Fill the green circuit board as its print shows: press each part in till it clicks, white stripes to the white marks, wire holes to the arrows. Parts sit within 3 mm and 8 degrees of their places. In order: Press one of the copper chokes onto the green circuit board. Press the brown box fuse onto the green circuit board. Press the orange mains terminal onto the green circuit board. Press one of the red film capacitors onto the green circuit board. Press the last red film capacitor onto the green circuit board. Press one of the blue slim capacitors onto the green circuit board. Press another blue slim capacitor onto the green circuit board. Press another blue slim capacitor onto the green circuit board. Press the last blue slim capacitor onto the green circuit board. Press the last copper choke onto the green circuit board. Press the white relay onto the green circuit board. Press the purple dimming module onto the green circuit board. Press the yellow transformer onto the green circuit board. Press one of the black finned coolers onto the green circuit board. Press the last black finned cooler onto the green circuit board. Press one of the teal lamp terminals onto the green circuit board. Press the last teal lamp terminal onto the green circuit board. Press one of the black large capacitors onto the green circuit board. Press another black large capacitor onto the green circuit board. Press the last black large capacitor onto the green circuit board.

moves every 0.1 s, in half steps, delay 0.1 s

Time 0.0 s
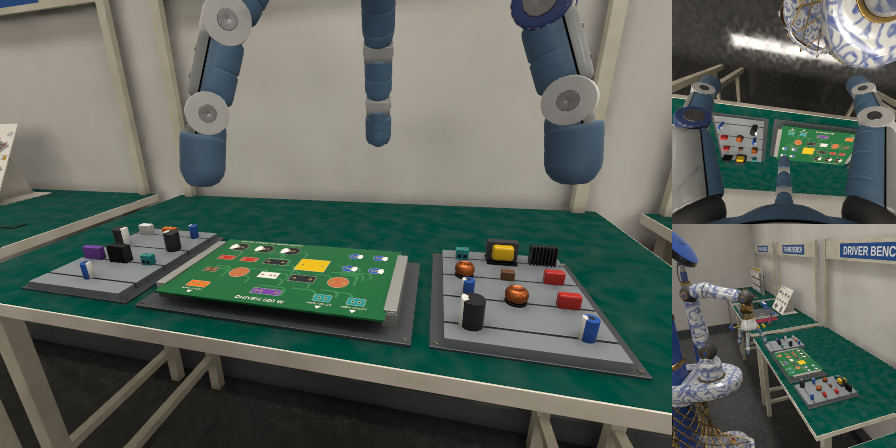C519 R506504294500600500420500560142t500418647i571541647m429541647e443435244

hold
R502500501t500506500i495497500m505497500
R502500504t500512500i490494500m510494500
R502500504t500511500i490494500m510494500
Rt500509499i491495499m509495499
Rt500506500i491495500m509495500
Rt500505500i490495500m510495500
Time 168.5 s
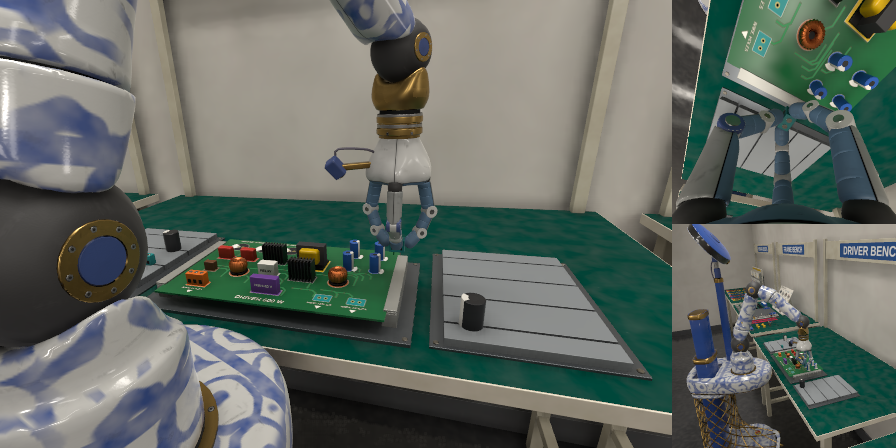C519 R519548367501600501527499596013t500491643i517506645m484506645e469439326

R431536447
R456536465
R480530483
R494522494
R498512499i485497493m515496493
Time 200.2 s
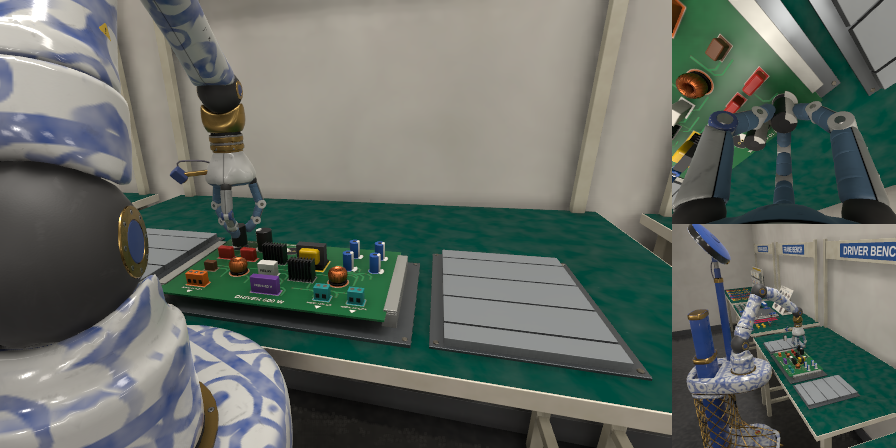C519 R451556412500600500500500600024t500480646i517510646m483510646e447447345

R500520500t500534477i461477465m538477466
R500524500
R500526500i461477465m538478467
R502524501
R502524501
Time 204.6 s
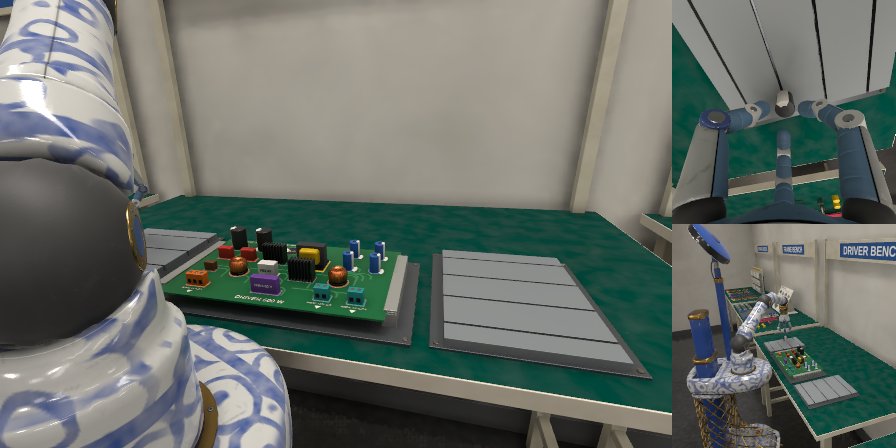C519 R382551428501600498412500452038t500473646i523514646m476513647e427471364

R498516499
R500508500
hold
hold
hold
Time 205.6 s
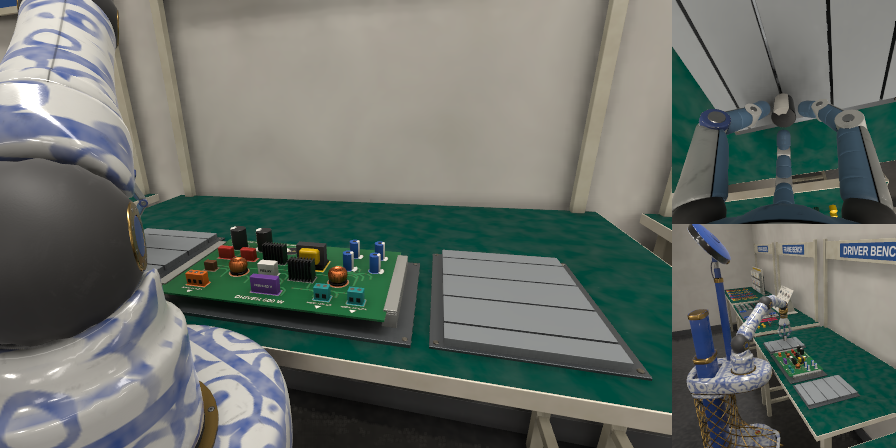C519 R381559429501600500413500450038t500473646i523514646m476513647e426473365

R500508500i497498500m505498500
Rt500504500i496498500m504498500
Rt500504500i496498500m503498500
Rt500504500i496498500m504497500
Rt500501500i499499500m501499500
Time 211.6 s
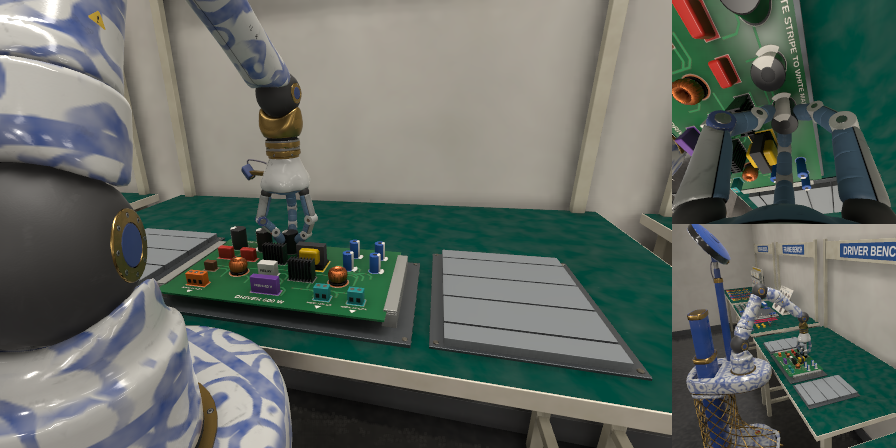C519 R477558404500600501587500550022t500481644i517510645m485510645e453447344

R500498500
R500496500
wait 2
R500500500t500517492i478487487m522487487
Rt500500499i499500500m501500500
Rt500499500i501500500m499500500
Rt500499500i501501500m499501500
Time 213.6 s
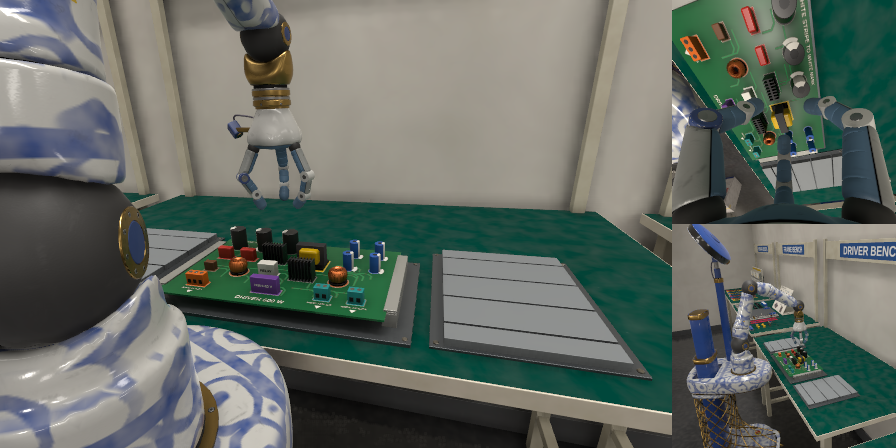C519 R475536395500600501587500550054t500465646i530517646m469518646e454438324

R492480463
R496492484
hold
hold
hold
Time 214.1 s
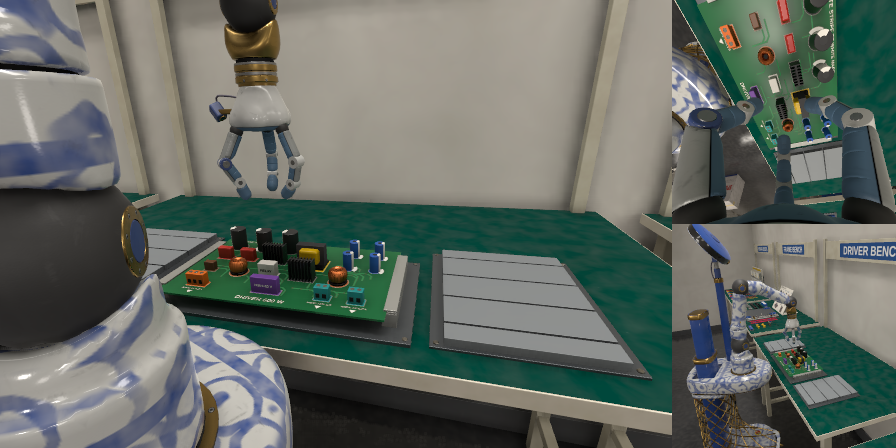C519 R473530384500600500587500550055t500465646i531517647m469518646e456435311

hold
hold
hold
hold
hold
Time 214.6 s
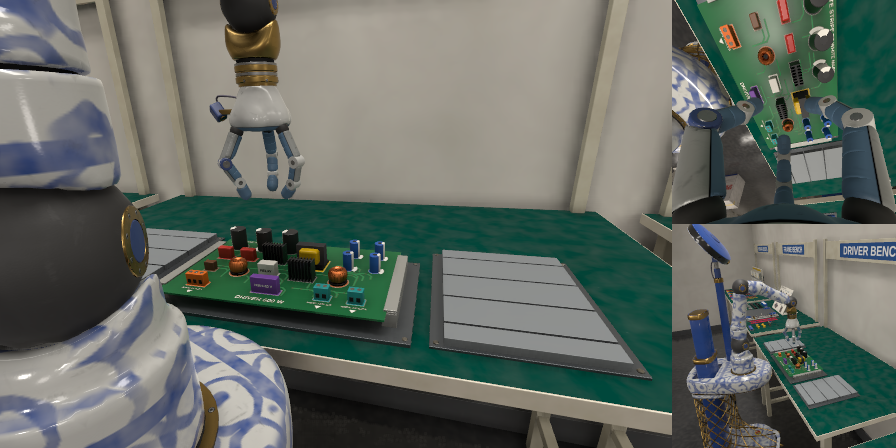C519 R473530385500600500587500550055t500465646i531517647m469518646e456435312

hold
hold
hold
hold
hold
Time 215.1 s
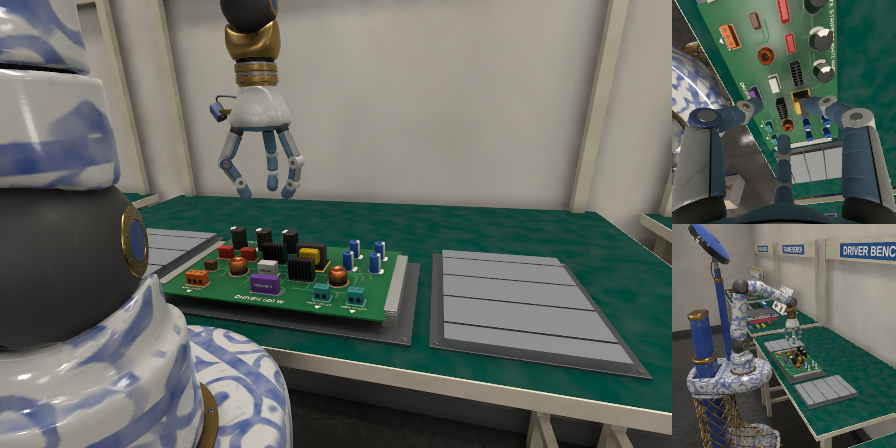C519 R473530385500600500587500550055t500465646i531517647m469518646e456435312

done
